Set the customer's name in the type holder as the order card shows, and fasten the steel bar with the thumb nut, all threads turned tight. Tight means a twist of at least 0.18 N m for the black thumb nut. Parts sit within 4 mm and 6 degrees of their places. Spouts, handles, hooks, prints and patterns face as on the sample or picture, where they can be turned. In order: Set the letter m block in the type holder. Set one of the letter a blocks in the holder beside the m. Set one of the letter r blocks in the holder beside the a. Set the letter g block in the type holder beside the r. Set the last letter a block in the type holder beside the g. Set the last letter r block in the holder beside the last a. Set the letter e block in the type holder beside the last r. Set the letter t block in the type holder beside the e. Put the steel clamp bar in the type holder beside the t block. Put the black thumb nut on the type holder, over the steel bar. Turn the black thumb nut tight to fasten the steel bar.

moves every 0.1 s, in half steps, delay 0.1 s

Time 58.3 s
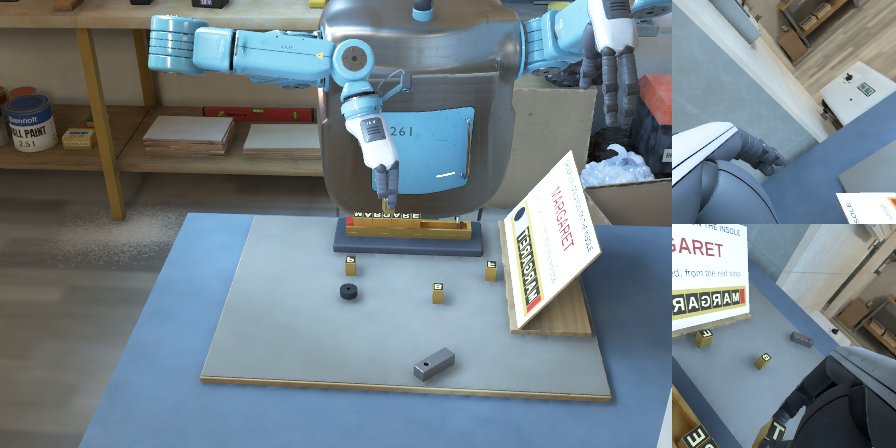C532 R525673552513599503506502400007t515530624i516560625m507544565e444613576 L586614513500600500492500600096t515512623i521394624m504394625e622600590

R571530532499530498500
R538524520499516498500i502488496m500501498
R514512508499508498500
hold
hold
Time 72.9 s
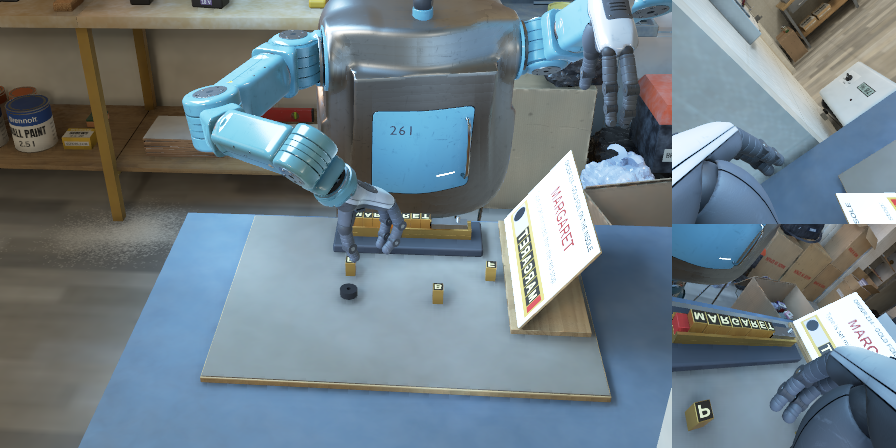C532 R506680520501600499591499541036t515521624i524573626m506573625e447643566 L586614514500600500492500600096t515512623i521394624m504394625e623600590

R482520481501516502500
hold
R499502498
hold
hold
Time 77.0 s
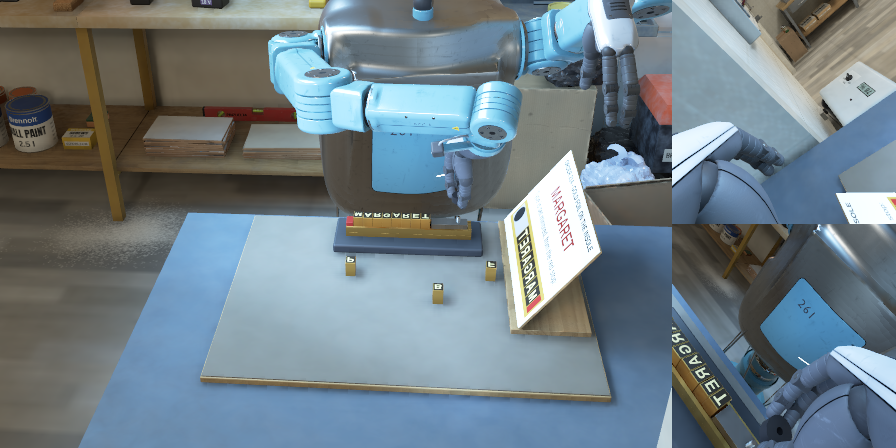C532 R548675555500600500487500599020t515529624i524563626m506565626e493634562 L586614514500600500492500600096t515512623i521394624m504394625e623600590

R497522497
R499522498
R500516500
R501512502
R501508502
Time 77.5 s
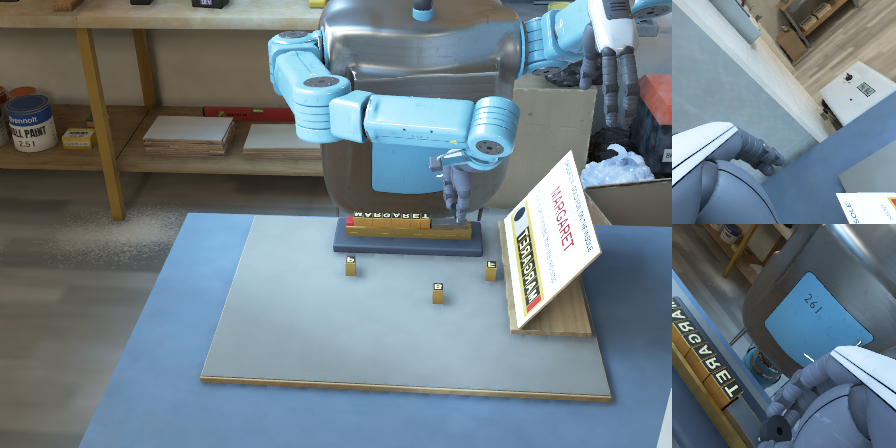C532 R547680555500600501487499599020t515529624i524563626m506565626e493637561 L586614514500600500492500600096t515512623i521394624m504394625e623600590

R501506504
R501504504
R501504502
R500504500
R500504500
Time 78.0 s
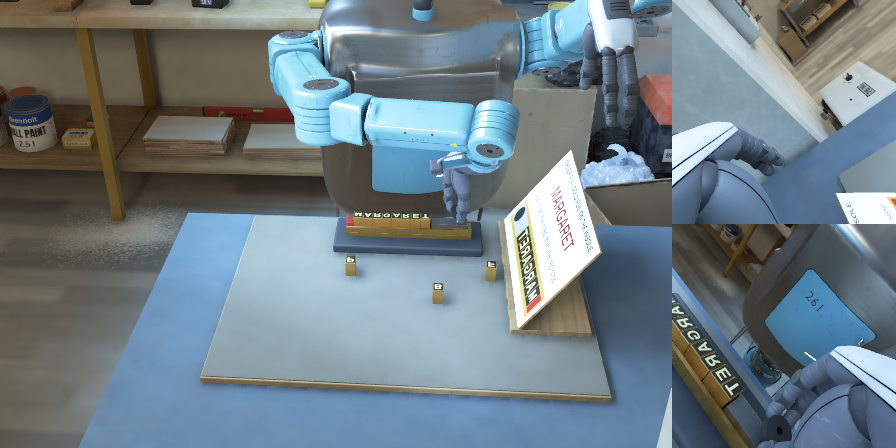C532 R548681555500600501487499599020t515529624i524563626m506565626e493638561 L586614514500600500492500600096t515512623i521394624m504394625e623600590

hold
R500502500
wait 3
R500502500
R500504500501504502500
R500504500501520502500e486498497
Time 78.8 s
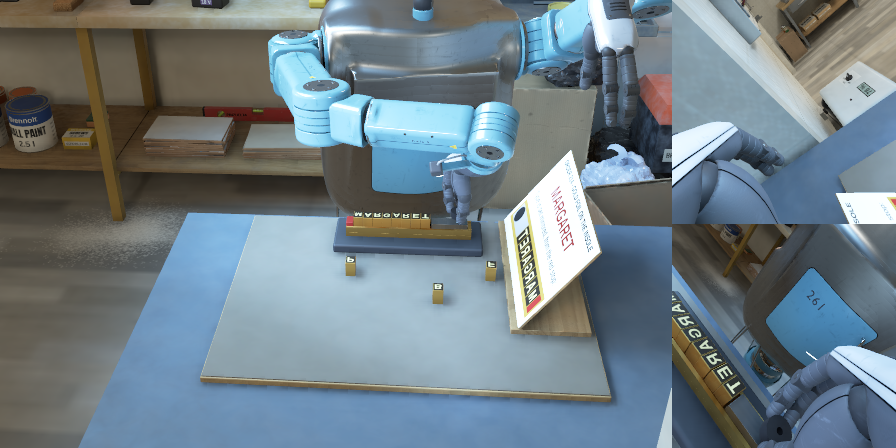C532 R548682555500600501487499599020t515529624i524563626m506565626e492639561 L586614514500600500492500600096t515512623i521394624m504394625e623600590

R500502500500538500500
R500502500499564498500t501510497m500494497
R500502500500588500500t501512496i499494498m500493497e412496496
R500502500500606500500t501514496i499493498
R500502500500616500500m500492497
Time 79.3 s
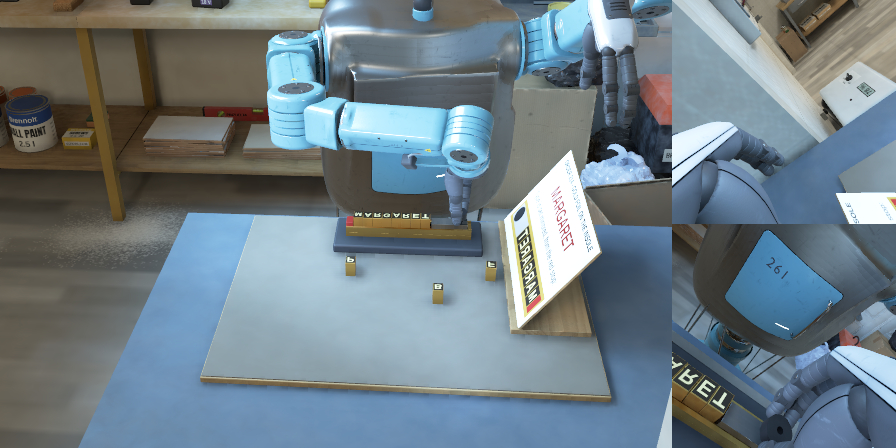C532 R548683556499600500550500587019t515530624i524563625m506565625e475637560 L586614514500600500492500600096t515512623i521394624m504394625e623600590

R499502498501622497500e387474519
R501502497501620497500t502514496
R502500499499604498500e436438529
R501500497499590498500e468416532
R501500497499582498500
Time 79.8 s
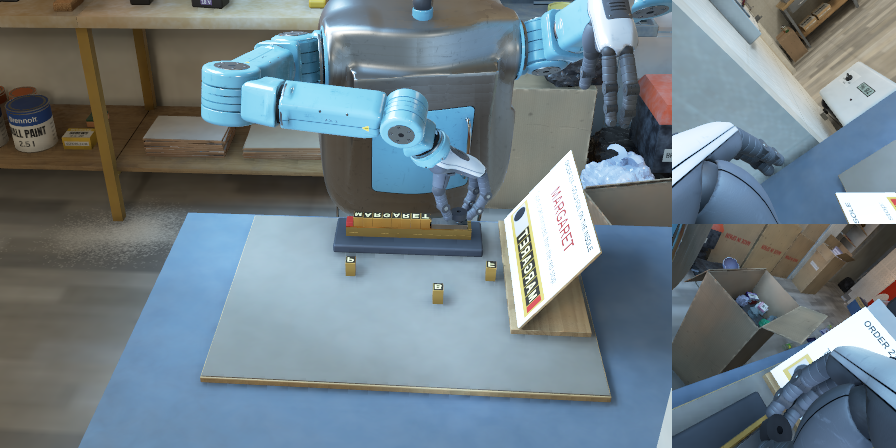C532 R548683556501600500599499513019t515530624i524563625m506565625e454624567 L586614514500600500492500600096t515512623i521394624m504394625e623600590

R501500497501574497500e514404535
R501500497500568500500
R499502498501566502500e529448519
R501502497501570502500t501512497i499494498m500493498e517502493
R501502497500584500500t501510497i499495498m500494498e520534475
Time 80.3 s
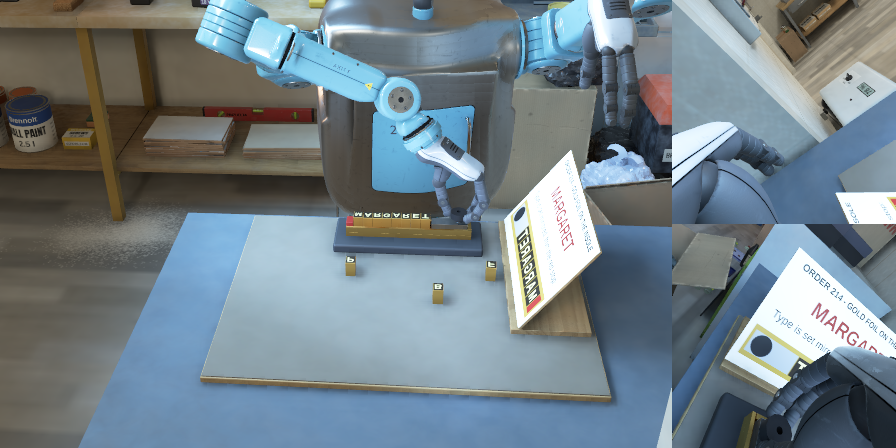C532 R548683556501600501583500444019t515530624i524563625m506564625e459608572 L586614514500600500492500600096t515512623i521394624m504394625e623600590

R500500496499598498500t501512497
R500500496499610498500t501514496i499494498m499493497
R501500497498616501500
R501500497498608501500
R499500496501594502500t501515496e592488509
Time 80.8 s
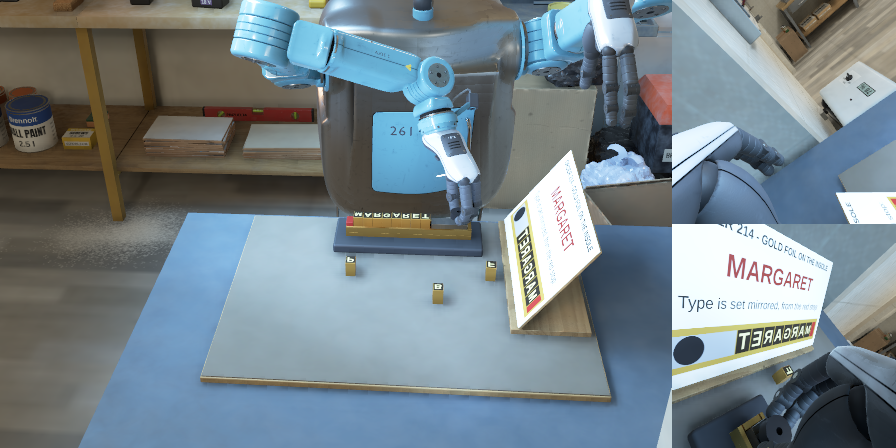C532 R548683556502600499502499400019t515529624i524562625m506564625e480608569 L586614514500600500492500600096t515512623i521394624m504394625e623600590

R499500498501568502500
R499500498499542503500
R497500499500522500500
R497500499500508500500t503514496i499496499m500494498
Rt503515496i499495499
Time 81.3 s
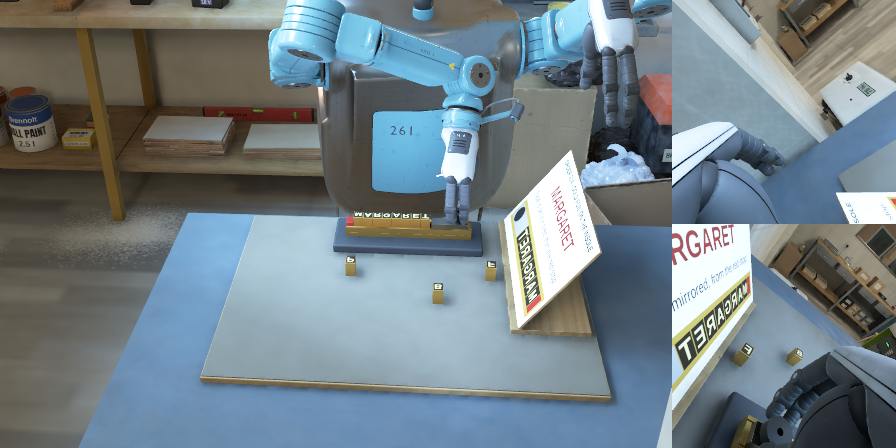C532 R548683556501600499467499406019t514529624i524562625m506564625e489607571 L586614514500600500492500600096t515512623i521394624m504394625e623600590

hold
Rt502512497i499496499m500495498
Rt501505499i500498499m500498499
R499500498501498502500t500499500i500501500m500501500
R499500498501482502500t500499500i500502500
R497500499501464502500t500499500i500502500m500502500
